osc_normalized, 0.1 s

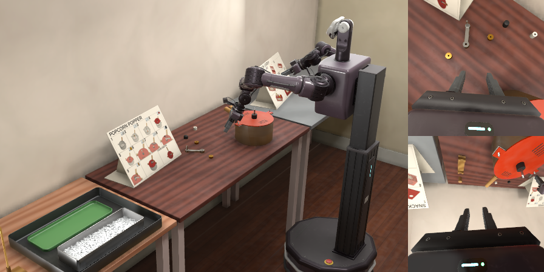R 488 -196 1117, 78 26 -56, -31 95 0, 30. L 574 250 914, 40 24 -89, 52 -85 0, 49. Base. Camera -954 2463 2146, 55 -72 -43, -80 -60 0

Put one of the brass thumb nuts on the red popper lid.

[0.000, 0.000, 0.000, 0.000, 0.000, 0.000, 0.46, -0.022, 0.129, -0.060, -0.003, 0.006, 0.018, 0.11, 0.000, 0.000, 0.000]
